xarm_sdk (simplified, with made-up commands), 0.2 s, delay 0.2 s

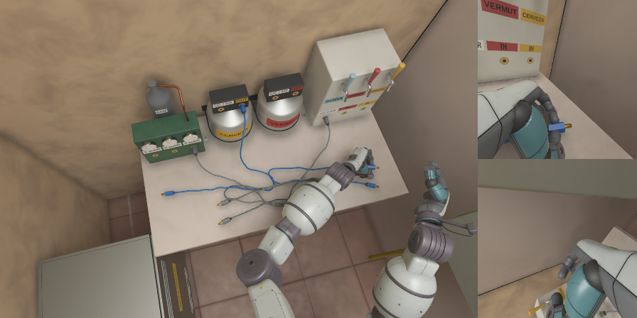R 698 -123 359, 95 19 25, 31 -61 -73, 17, tips 24 32 133, 25 85 136, 9 54 93. L 799 -79 22, -5 -69 -72, -100 6 2, 3, tips 22 -39 132, 29 -71 134, 9 -55 87. Base. Camera 311 420 1243, 36 3 -93, 9 -100 0
right.set_servo_cartesian([698.1, -122.9, 358.5, -71.2, -39.5, -91.1])
right.set_gripper_position(121)
right.move_thumb(24.4, 32.0, 133.1)
right.move_index(25.4, 84.7, 135.6)
right.move_middle(8.5, 54.0, 93.2)
left.set_servo_cartesian([798.9, -78.8, 21.6, 178.7, -43.7, -92.6])
left.set_gripper_position(23)
left.move_thumb(21.6, -39.3, 132.3)
left.move_index(28.7, -71.2, 133.9)
left.move_middle(8.5, -54.8, 87.1)
base.move(0.0, 0.0, 0.0)

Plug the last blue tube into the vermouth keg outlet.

right.set_servo_cartesian([697.0, -122.9, 358.2, -71.2, -39.5, -91.1])
right.move_index(25.2, 85.0, 135.7)
right.move_middle(8.6, 54.0, 92.4)
left.set_servo_cartesian([805.6, -50.4, 80.8, 172.2, -46.0, -72.2])
left.set_gripper_position(0)
left.move_thumb(26.2, -57.4, 125.8)
left.move_index(30.1, -56.3, 127.4)
left.move_middle(8.5, -54.9, 80.6)
